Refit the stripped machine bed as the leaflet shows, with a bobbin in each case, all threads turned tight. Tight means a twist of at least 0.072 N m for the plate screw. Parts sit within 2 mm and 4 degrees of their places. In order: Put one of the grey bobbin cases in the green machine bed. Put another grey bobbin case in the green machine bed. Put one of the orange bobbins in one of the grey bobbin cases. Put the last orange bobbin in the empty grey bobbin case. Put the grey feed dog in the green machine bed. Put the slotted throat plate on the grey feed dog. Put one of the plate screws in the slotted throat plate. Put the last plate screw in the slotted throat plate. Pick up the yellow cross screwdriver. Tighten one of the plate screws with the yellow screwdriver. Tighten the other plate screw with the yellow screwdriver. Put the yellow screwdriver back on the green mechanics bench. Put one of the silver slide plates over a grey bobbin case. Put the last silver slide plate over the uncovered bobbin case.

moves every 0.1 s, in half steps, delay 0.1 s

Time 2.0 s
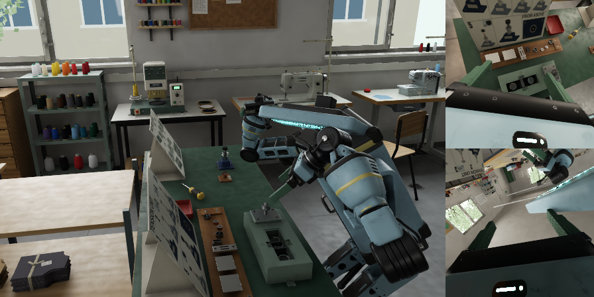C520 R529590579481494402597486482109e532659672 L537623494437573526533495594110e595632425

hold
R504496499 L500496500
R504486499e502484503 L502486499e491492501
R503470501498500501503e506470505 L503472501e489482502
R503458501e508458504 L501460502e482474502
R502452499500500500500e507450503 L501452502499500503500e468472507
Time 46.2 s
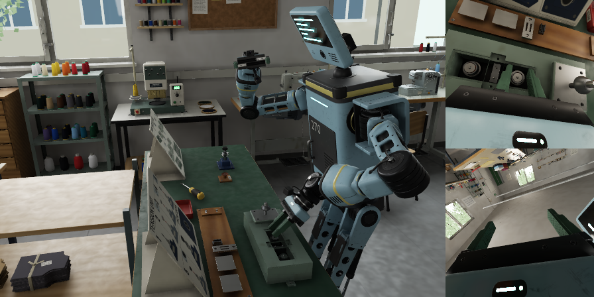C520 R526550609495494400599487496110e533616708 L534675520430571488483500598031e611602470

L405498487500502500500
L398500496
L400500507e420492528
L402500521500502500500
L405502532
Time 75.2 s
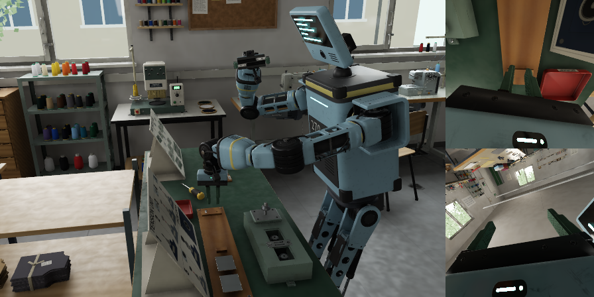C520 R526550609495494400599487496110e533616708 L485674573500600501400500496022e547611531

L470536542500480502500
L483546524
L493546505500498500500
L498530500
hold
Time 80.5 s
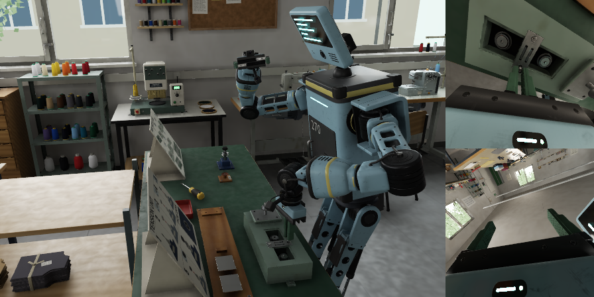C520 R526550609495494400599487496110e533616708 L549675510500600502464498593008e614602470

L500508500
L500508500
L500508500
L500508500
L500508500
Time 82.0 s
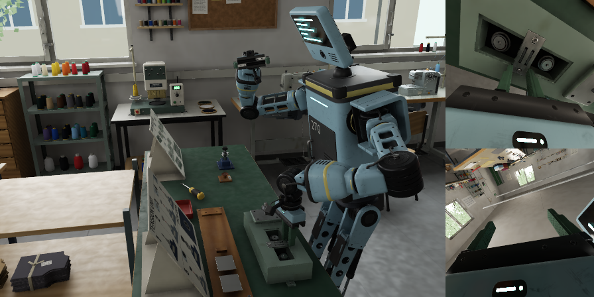C520 R526550609495494400599487496110e533616708 L549679510500600501464499593043e612603470

hold
hold
hold
hold
L500476498
L500452498
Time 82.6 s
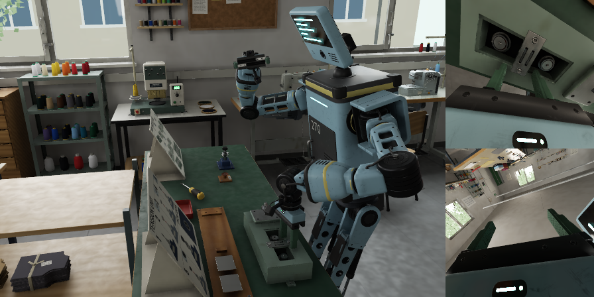C520 R526550609495494400599487496110e533616708 L549677510501600501464499593053e613602470

L498446500
L500458502
L500476500
hold
hold
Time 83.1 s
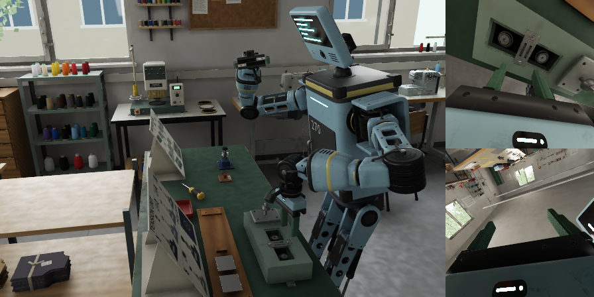C520 R526550609495494400599487496110e533616708 L549668510500600501464499593053e614600470

hold
B500501500
B500505500
B501512501
L500502498 B502520502
B502526503
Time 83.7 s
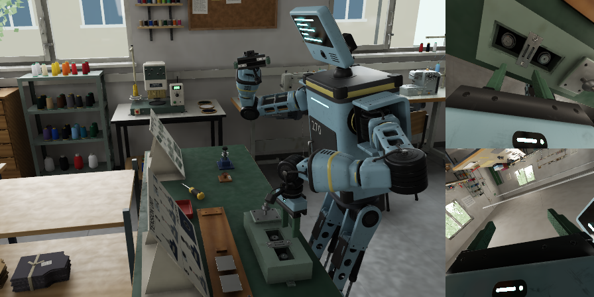C520 R527550605496494400599487496110e533616703 L550668505500600501464499593053e615600465

B503529503
B503527502
B502522502
B501516502
B500507501
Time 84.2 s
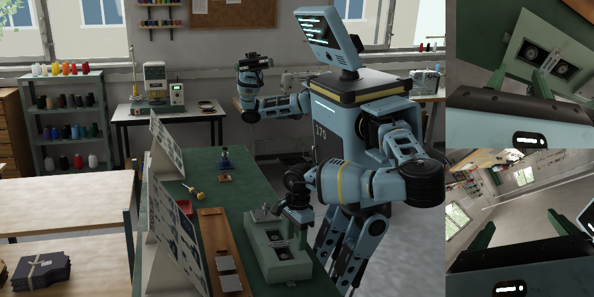C520 R527550589497494400599487497110e533616689 L552668490500600501463499593053e617600451

hold
hold
hold
hold
hold
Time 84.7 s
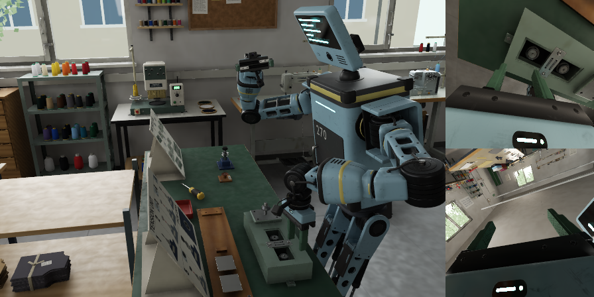C520 R528550590496494400599487497110e533616689 L552668491500600501463499593053e617600451

hold
hold
R482528510503512490460
R465558517509526481460
R456576524512536475460
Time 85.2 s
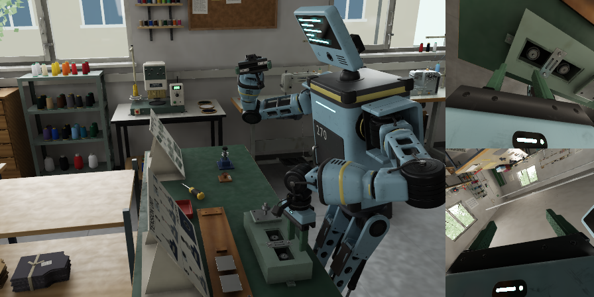C520 R524556591487498401597480487090e536618694 L552668491500600501463499593053e617600451

R454584528512540471466
R450588527514540472500
R448588527514540472500
R450588525514540472500
R450590527514542472500
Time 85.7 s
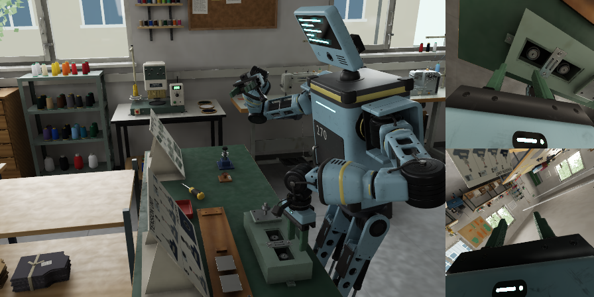C520 R510580599453518414577460450056e543622703 L552668491500600501463499593053e617600451

R450590527512544471500
R452590527512544473500
R454590528514544476500
R454590528514544476500
R454592528512544473500
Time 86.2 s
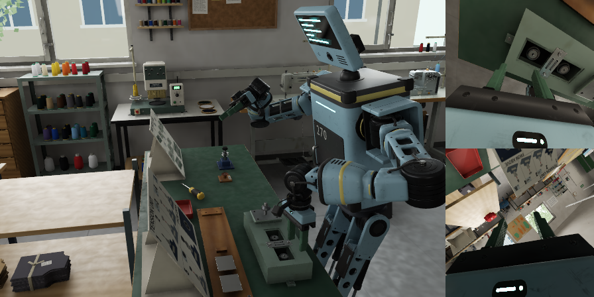C520 R497605607430542442538454420056e544628700 L552668491500600501463499593053e617600451

R454592528512544473500
R454590528514544476500
R454590528514544476500e487514464
R454590528514544476500e485508463
R454590526512544475500e480490471
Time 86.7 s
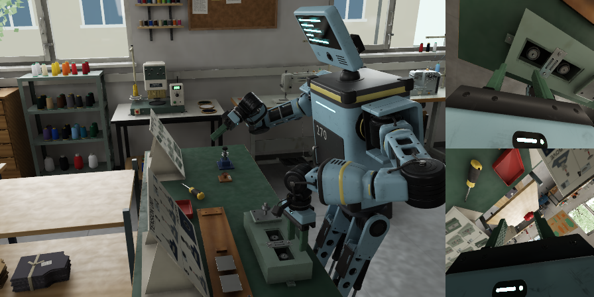C520 R484631615426564480490461409056e541633691 L552668491501600501463499593053e617600451

R454590526512544475500e475470476
R453590530514544476500e471462476
R455590530512544473500e470462467
R456592528512544473500e470464459
R454588528512544475500e469464449
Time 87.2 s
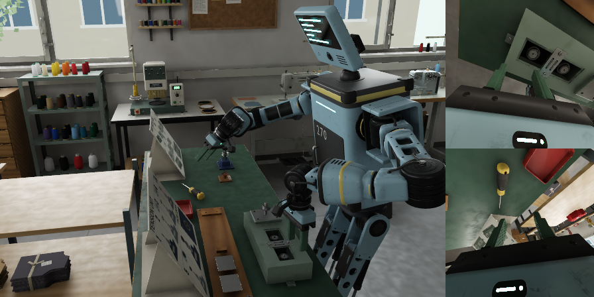C520 R471656622443580518445479419056e533623682 L552668491500600501463499593053e617600451

R455586530509544477500e472470441
R460574526507540479500e481486435
R467564521507536479500
R476558515507528483500
R484554510503514492500
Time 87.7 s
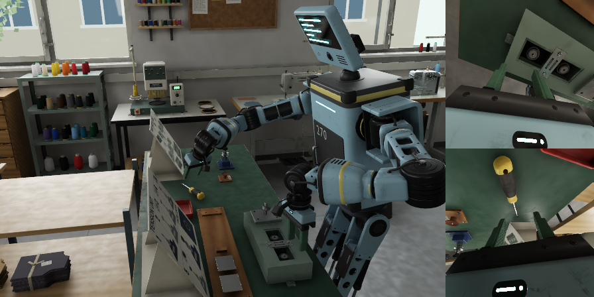C520 R461676629471587541418499443056e529620663 L552668491500600501463499593053e617600451

R491544507
R497524504500500500500
hold
hold
hold
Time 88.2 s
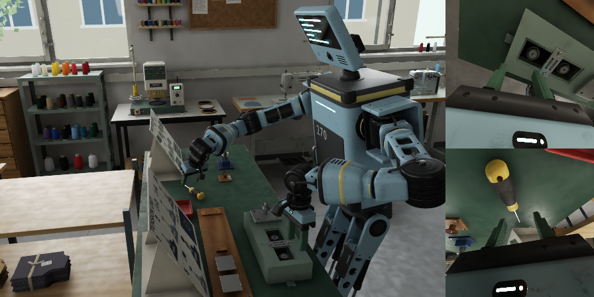C520 R460682630473587542416500445056e529623661 L552668491500600501463499593053e617600451

R509514505
R519528511
R517540509500502500500
R508544503
R504542501
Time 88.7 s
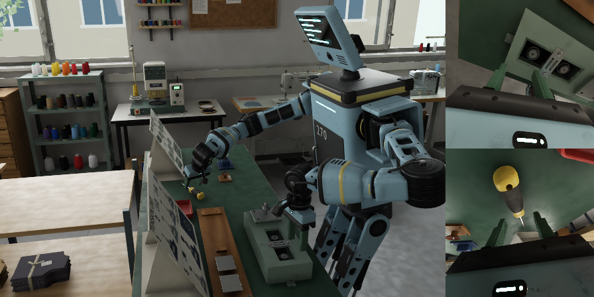C520 R464690631473587542416500446056e531627662 L552668491500600501463499593053e617600451

R500532500
R500518500
hold
hold
R500500500500500500461
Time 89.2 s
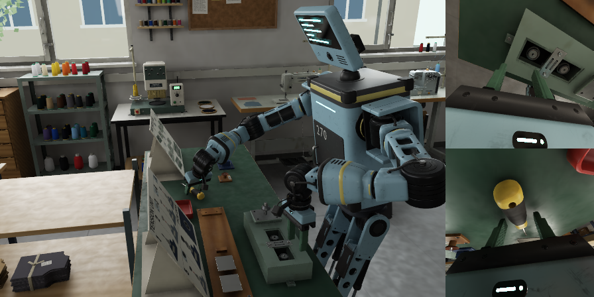C520 R464694631473587542416500446056e532629661 L552668491500600501463499593053e617600451

hold
hold
hold
hold
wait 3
R505466495 L500468502
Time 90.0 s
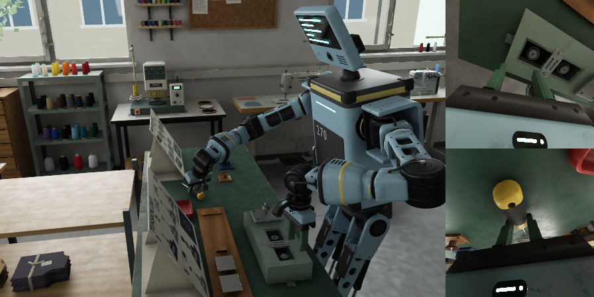C520 R464694631473587542416500446028e532629661 L552668491500600501463499593053e617600451

R512436486496500499500 L495436507500498500500
R531428466478510499500 L484424526500488500500
R552440447460520494500 L472428551500478500500
R560448436453522493500 L462434565498472500500
R565454429451522493500 L457440571498470500500
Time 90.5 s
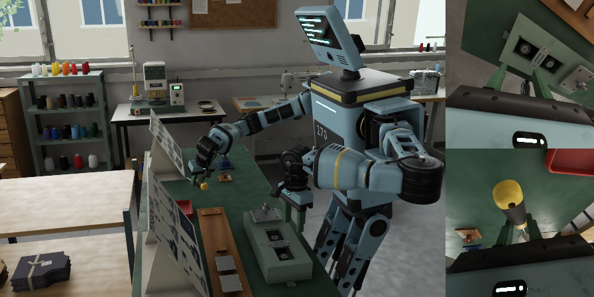C520 R472679622477594526411491455028e531626670 L548651498500600501453499588053e608597453

R567458427453522493500 L457444575500468500500e415482528
R567456427453522493500 L459446575500468500500e416476534
R570456425451522493500 L459444573498468500500
R568456425451524493500 L459444575500468500500
R567458427453524493500 L459446575500468500500
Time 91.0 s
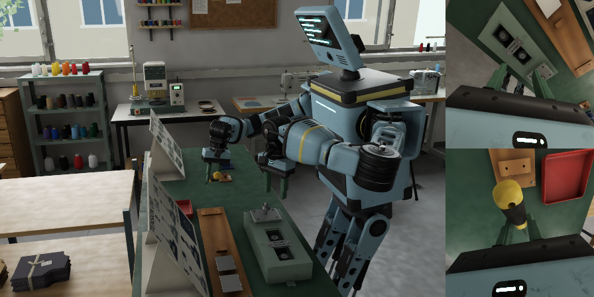C520 R490666602484598485404481481028e536633675 L536635519500600500428500570053e585591463

R567458427452522495500 L457444573500468500500
R567458427452522495500 L457444573500468502500
R567456427451522493500 L459446575500470502500e438458564
R568456425451520493500e540562477 L464450580500468500500
R568458425452520495500e565588445 L474456583500470500500
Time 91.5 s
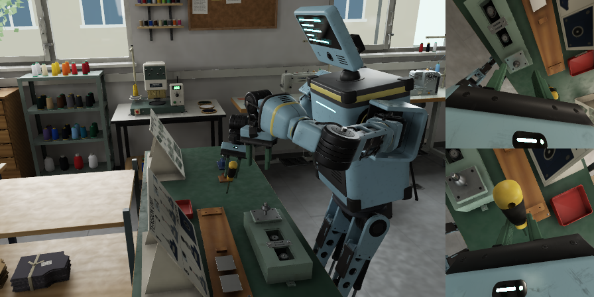C520 R509654582482583447402485511028e545647673 L525620540500600500411500545053e566582480

R568458425454520495500e596606409 L495474588500482502500
R563458430454522495500e615600391 L513490589500494502500
R551466445462518496500e604572408 L520502572
R536476461474514498500e578542435 L517506551
R517484478486508500500e541518466 L510502528
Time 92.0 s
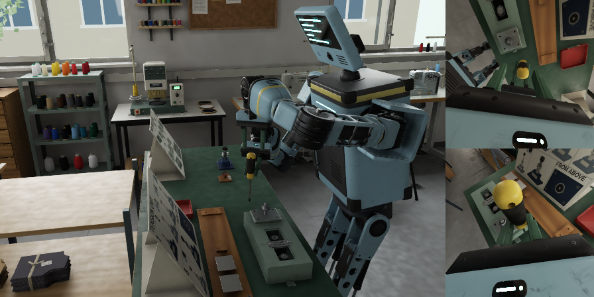C520 R525644564473558423405498532028e570668650 L526615562500600500406500534053e557578494

hold
hold
hold
L500518500502500500500
L502538500
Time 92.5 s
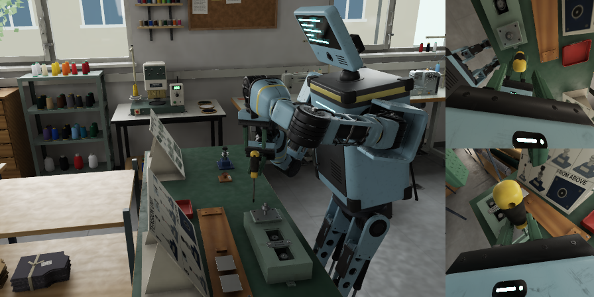C520 R526643563471555422406500535028e572669649 L526616564500600500406500535053e557578494

L502548500502500500500
L500544500
L500538500
L500530500
L500516500
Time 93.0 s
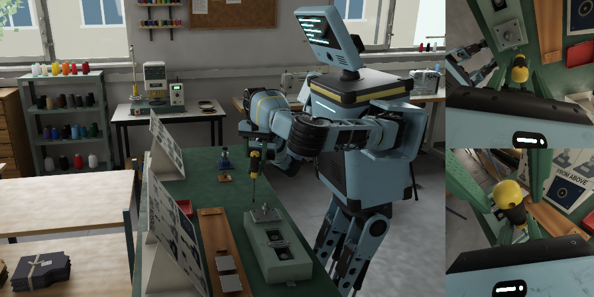C520 R526643563471555422406500535028e572669649 L527628564500600501406499534053e557585493

L500504500
hold
hold
hold
L500500500500500500466
hold
